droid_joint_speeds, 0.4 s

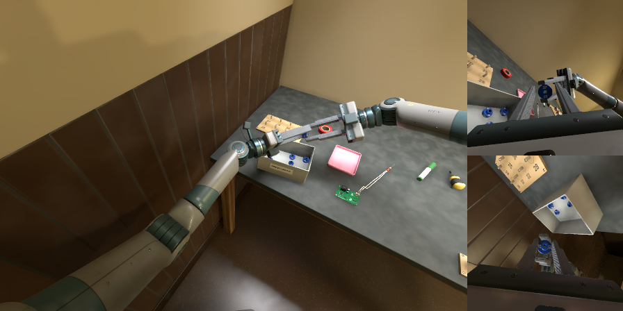R joints 79 57 -102 69 -17 58 -130, 693 -330 1002, 21 86 -46, -89 -2 -45, 36. L joints 38 -10 -40 61 101 -33 -18, 695 -311 1007, 30 -95 4, -44 -10 89, 53. Torso joints 790. Camera 136 -10 1515, 68 -6 -73, -9 -100 0

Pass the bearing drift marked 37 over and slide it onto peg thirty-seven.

[0.04, 0.04, 0.00, -0.02, -0.04, 0.07, 0.00, 0.80, -0.04, 0.08, -0.02, 0.13, -0.03, 0.00, 0.08, 0.57, 0.000]
